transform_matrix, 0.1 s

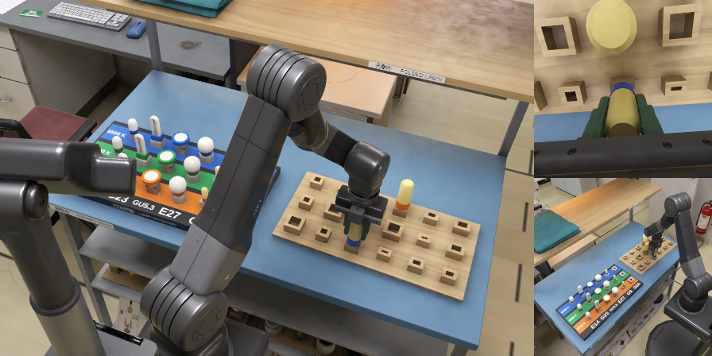R 493 -222 927, 0 0 -100, -4 -100 0, 32. Base. Camera -411 -335 1997, 66 25 -71, 36 -93 1
matrix: 0.999 -0.043 -0.002 0.493 -0.043 -0.999 0.004 -0.222 -0.002 -0.004 -1.000 0.927; gripper: 0.032
base: 0.000 0.000 0.000

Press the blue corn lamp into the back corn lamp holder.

matrix: 0.999 -0.042 -0.002 0.493 -0.042 -0.999 0.003 -0.221 -0.002 -0.003 -1.000 0.938; gripper: 0.000
